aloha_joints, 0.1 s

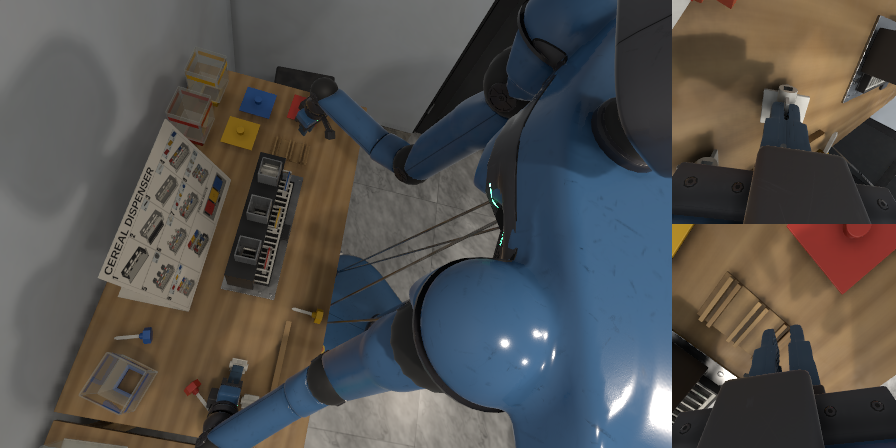R joints 24 4 82 0 -76 -1, 462 -382 90, 16 -7 -98, -39 -92 0, 14. L joints 56 6 56 31 -95 -49, 306 345 32, 17 -68 -71, 17 -69 70, 3. Torso joints 805. Base. Camera 249 336 1179, -1 -39 -92, -90 -40 18
[0.981, 0.107, 0.977, 0.548, -1.658, -0.861, 0.03, 0.413, 0.071, 1.427, 0.003, -1.321, -0.011, 0.15, 0.805, 0.000, 0.000, 0.000]

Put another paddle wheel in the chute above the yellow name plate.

[0.979, 0.105, 0.985, 0.548, -1.662, -0.857, 0.00, 0.412, 0.071, 1.428, 0.002, -1.321, -0.011, 0.15, 0.805, 0.000, 0.000, 0.000]
